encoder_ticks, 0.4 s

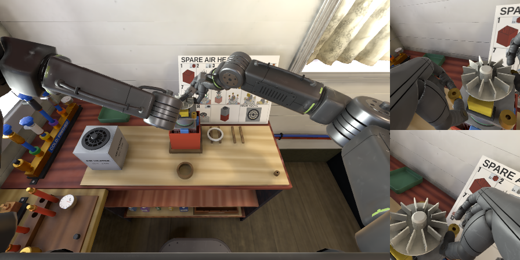R joints 76 31 -78 93 67 -52 56, 576 7 1026, -14 42 -90, 96 28 -2, 13, tips 16 21 91, 14 56 91, 5 37 62, -8 34 55, -18 33 50. L joints 109 27 -121 122 49 -80 161, 510 70 1022, 33 -33 -88, -70 -72 1, 6, tips 15 -26 91, 15 -51 92, 6 -38 53, -9 -36 47, -18 -35 43. Torso joints 769. Base. Head 0 53. Camera 129 0 1431, 60 0 -80, 0 -100 0
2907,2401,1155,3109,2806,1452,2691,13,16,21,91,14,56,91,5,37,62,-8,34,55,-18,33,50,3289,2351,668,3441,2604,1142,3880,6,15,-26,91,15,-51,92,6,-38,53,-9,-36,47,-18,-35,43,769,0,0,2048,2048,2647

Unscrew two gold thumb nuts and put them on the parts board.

2888,2394,1170,3037,2966,1494,2435,12,14,21,91,14,57,91,5,37,62,-8,34,55,-18,33,50,3289,2351,668,3442,2604,1141,3881,0,16,-36,87,17,-40,86,6,-38,53,-9,-37,47,-18,-35,43,769,0,0,2048,2048,2647
